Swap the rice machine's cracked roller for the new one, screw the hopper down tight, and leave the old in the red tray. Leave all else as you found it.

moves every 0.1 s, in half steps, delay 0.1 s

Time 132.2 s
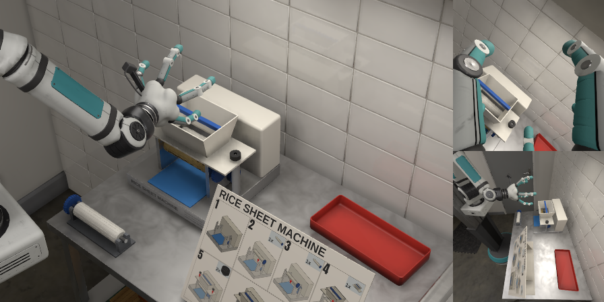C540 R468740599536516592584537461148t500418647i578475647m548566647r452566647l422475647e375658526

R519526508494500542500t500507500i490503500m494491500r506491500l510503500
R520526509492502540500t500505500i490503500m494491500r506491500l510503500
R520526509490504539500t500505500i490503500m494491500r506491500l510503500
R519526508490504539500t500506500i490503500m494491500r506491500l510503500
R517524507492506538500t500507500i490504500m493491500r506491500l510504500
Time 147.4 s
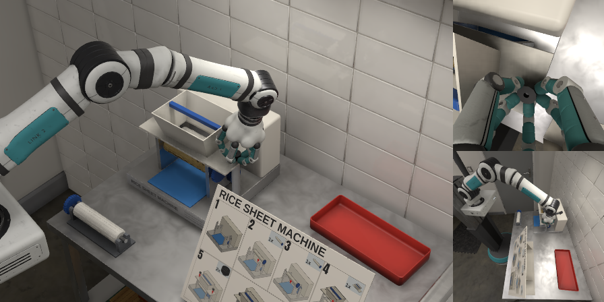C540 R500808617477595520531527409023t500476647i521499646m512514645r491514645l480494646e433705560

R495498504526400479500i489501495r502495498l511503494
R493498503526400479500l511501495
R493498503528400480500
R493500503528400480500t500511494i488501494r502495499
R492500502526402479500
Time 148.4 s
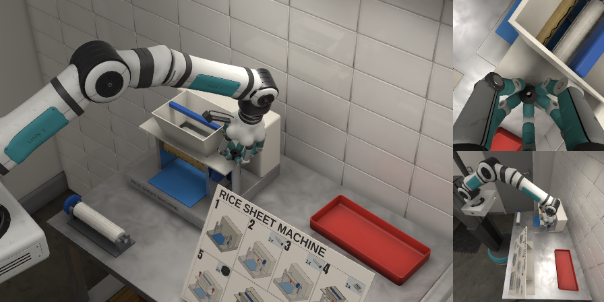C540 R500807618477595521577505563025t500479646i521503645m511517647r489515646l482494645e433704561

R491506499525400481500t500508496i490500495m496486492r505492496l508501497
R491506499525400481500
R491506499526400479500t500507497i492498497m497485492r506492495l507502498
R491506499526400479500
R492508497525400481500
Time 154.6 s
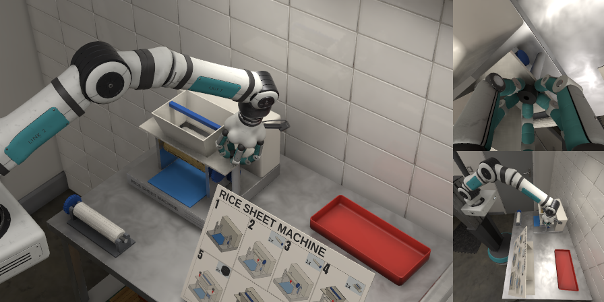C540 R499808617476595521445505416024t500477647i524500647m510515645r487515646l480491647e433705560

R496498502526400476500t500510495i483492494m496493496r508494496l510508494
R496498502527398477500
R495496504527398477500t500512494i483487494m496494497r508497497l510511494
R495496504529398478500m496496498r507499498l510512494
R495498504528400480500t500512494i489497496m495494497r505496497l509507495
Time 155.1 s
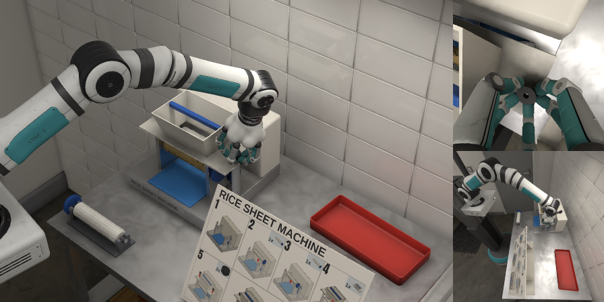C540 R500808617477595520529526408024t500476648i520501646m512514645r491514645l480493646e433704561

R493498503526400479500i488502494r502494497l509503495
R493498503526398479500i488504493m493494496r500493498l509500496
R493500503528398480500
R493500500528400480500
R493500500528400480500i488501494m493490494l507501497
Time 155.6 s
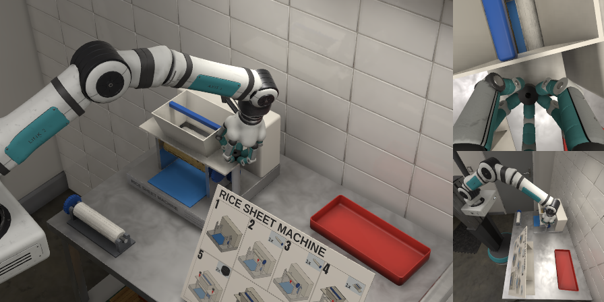C540 R500808617477595520594527479025t500477647i521503645m512517646r490515644l482494645e433705561

R492500502526398479500
R493500500526398479500
R493502500528400480500t500510495i487499494m495487494r504495498l505503498
R491502499528400480500
R491502499526400479500
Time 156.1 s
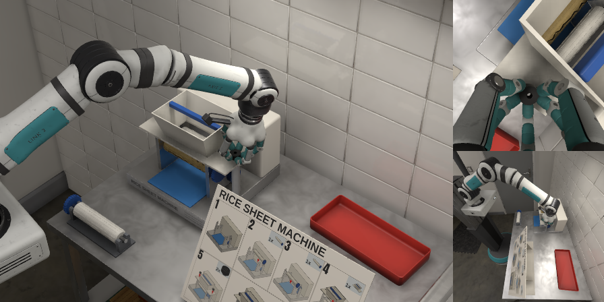C540 R500808618477595521573503569025t500480646i521505645m511518647r488515646l482493644e433704561

R493504500526400479500i487498494m496486493r507493496l505502499
R493504500526398479500
R494504498526398479500
R494506498526400479500t500507497i490498496m494486492r509492495l505503499
R493506500526400479500
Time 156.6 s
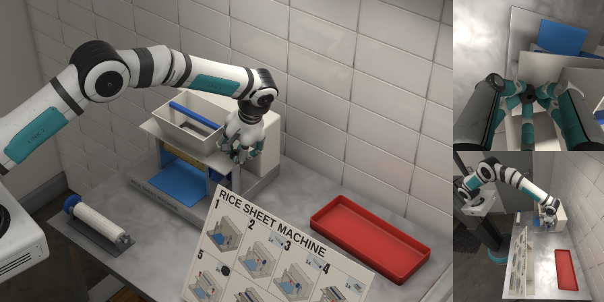C540 R500807618477595521485475596025t500481645i518506643m512518647r486516647l481494645e433704560

R493506500526400479500i492497498r511492494
R494508501526400479500
R494508501521414483500i493496498m496487493r512491492l507505496
R493508500511454491500
R493508500505486496500
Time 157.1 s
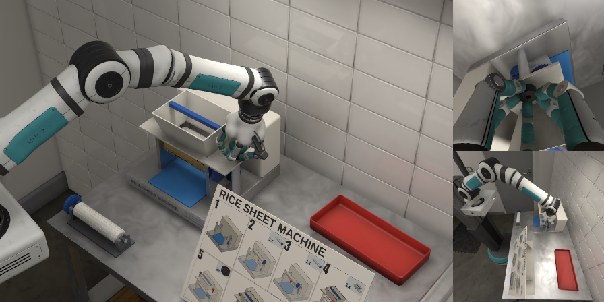C540 R500807618476595520416470545025t500481645i518507642m511517647r486516647l480493647e433705561

hold
Rt500506498i494495499m496488494r512492493
R494510498501500503500t500504499i496498500m497493497r508495496l504503498
R494508498502502504500t500501500i499500500m500499500r501499500l501501500
R496508499502504504500t500500499i501500500m500501500r499500500l499500500
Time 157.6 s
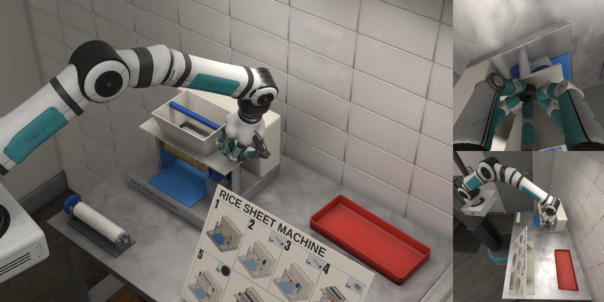C540 R500807618477595521415470543025t500480645i518507642m511518647r486516647l480493647e433704561

R496508499502504504500t500499500r499500500
R497504498499518509500t500499500i501499500m501500499r500501499l499500499
R499498494488556521500t500499500i501499500m501500499r500501499
R503492492480588530500t500496500i504498500m503503499r498503499l496498500
R503492492477598530500t500494500i506492502m504504500r497506499l494497500
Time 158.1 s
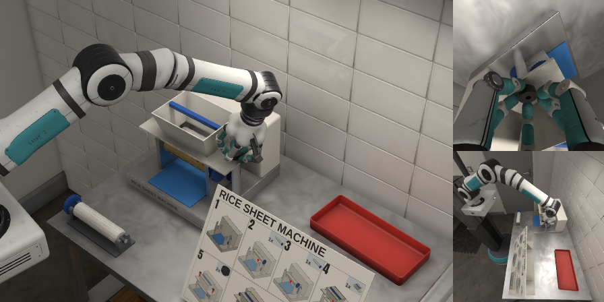C540 R500807617472593524444464574031t500477645i521506642m513520646r484519647l477493646e434706559

R502492494474598528500t500495501i505489503l495498500
R501494496472596527500i504489503r499503500l498499500
R501498498469596528500i502493502r501500500
R500498500469596528500i502496501
R498498499469596528500
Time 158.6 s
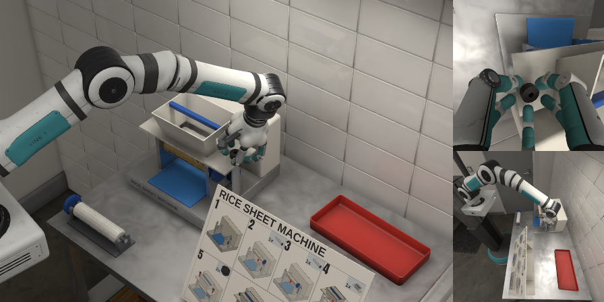C540 R500806617471592526535486592040t500472646i526493646m516523647r483523646l473491647e435707559

R498498496469598528500i501498501
R498498496469598528500
R498498499469596528500
R498498499469596528500
R498498499468596527500
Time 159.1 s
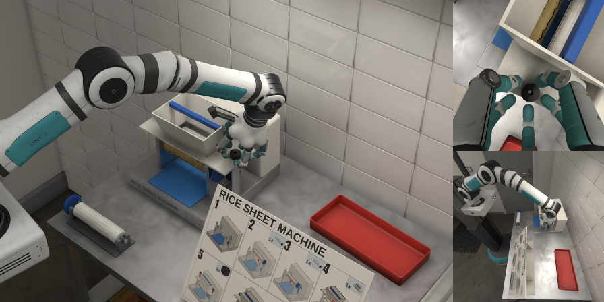C540 R500806617470592526594523525040t500472646i527491647m516523647r483522646l473491647e435707559

R499498497469596525500
R499498497471596526500
R499498497469598528500
R498498499469598528500
R497498498469596528500
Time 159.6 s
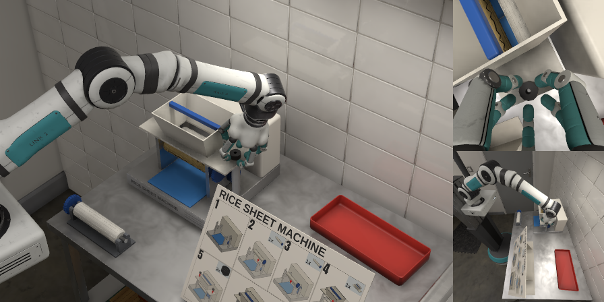C540 R500806617470592526571539442040t500472646i527491647m516523647r483522646l473491647e435707559

R497498498469596528500
R499498497468598527500
R499498497469598525500
R498500499469596525500
R496502499470594523500
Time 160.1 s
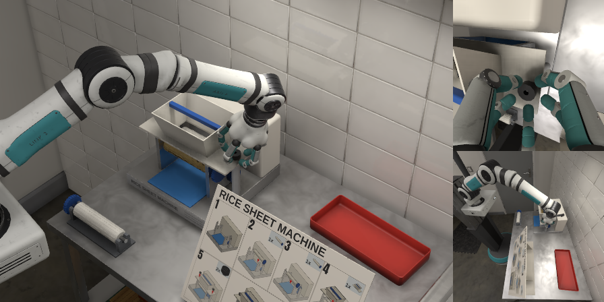C540 R500806617471592526475518405040t500472646i527491647m516523647r483522646l473491647e435706559

R493504503469592520500
R492506504469590518500
R492508504469584513500
R494504501481552507500
R497500501493518503500
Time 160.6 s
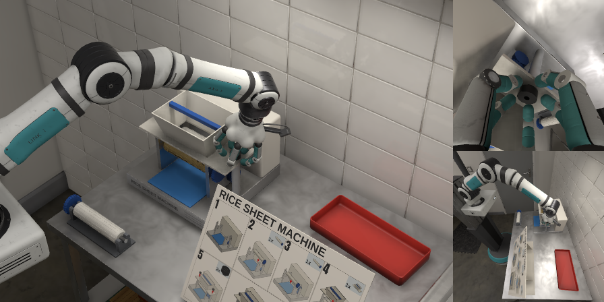C540 R499808618475594522417491445040t500472646i527491647m516523647r483522646l473491647e433705560

hold
R499498497
Ri498501500m499498500r501499500l501501500
Rt500504500i495502500m498496500r503497500l504502500
Rl504502500
Rt500504500i495502500m497496500r503496500l505502500
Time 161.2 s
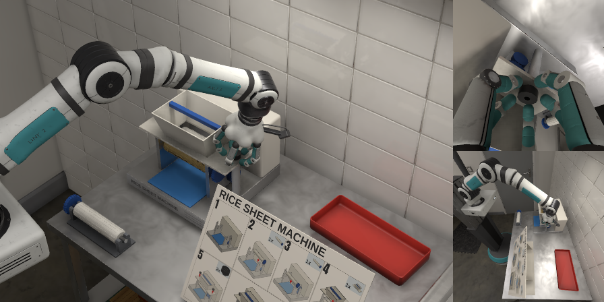C540 R499808618475595521415490448035t500474646i524492647m515521647r485521646l475492647e433705560

Rt500504500i495502500m497496500r502496500l505501500
Rt500504500i494502499m497496500r502496500l505501500
Rt500499500i496501499m497495500r503496500l503501500
Ri498500499m498497500r501500500l500500499
Rt500504498i493502497m497496497r503496498l506502497
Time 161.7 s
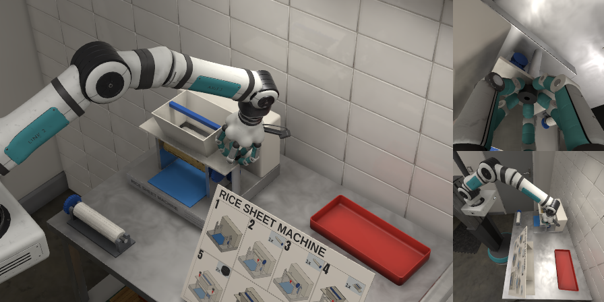C540 R499808618476595521415490448027t500476647i522493648m512516648r488517647l479493647e433705560

Rt500508497i488504494m494492494r505493495l511504494
R498500499503494499500t500510496i485505493m493490493r507490494l513505494
R498498499511460491500l513504494
R498498499521424483500
R498498499525406481500i484500493r507492494l513505493
R497498501524402478500i483496493m495491495r507493495l512507493
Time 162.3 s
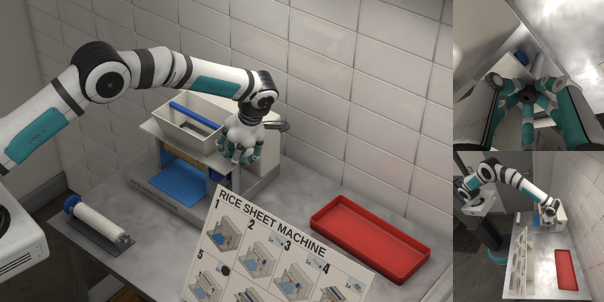C540 R499808617476595521434500425024t500478646i523499647m510515646r488515646l479492647e433705560

R496498502526400476500i482491493m496492496r507495496l512508493
R496498502527400477500t500510495i482488494m496493497r507497497l512509493
R497496505529400478500m496495497r506498498l512510493
R495498504529400478500i488497495m495494496r504497498l511508493
R493498503528400480500
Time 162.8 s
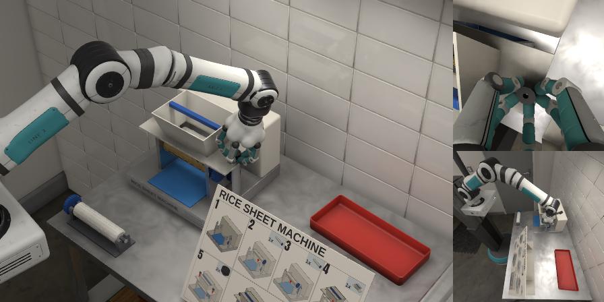C540 R500808617477595520523525406024t500476648i520501646m512514645r491514644l480493647e433705560

R493498503526398479500t500512495i488499494m494494497r501495499l511505495
R493498503526398479500
R492500502528400480500t500511495i487499494l509505496
R492500502528400480500m493491495
R493502500528400480500
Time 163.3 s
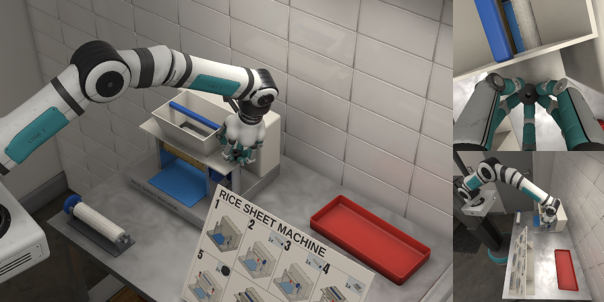C540 R500808617477595520595527483025t500478647i521503646m512516647r491516644l482494645e433704561

R493502500526400479500i486499493m493489494
R493502500525400481500
R493502500525400481500i486499493l506504498
R493502500528400480500
R491502499528400480500i485499492m493487492
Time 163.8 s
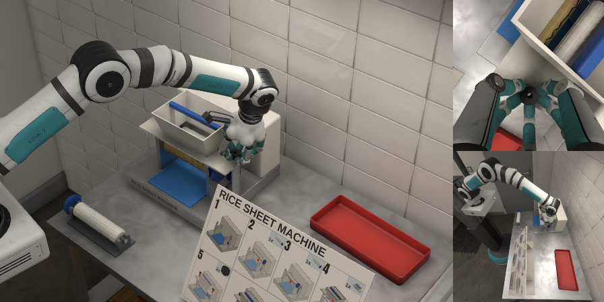C540 R500808618477595520576505565025t500479646i522504646m512517648r490517645l483495644e433705561

R491504499528400480500r504492496
R493504500525400481500m495488494
R494504498525400481500
R494504498528400480500t501506497i486497494m495487493r507492495
R494504498528400480500m493486492r508492495
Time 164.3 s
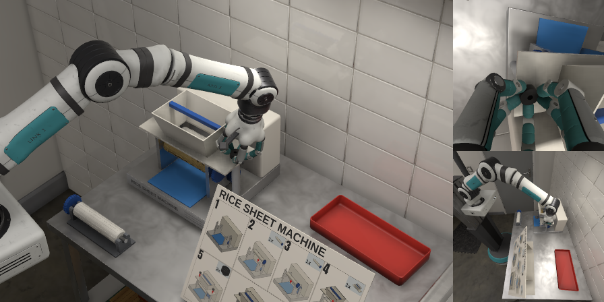C540 R500807618477595520490478597025t500481645i521506645m512518648r487517647l481495645e433704561

R494504498526400479500
R494504498525400481500
R494504498522422486500t500505499i488496495r510491493
R494504498512462493500
hold
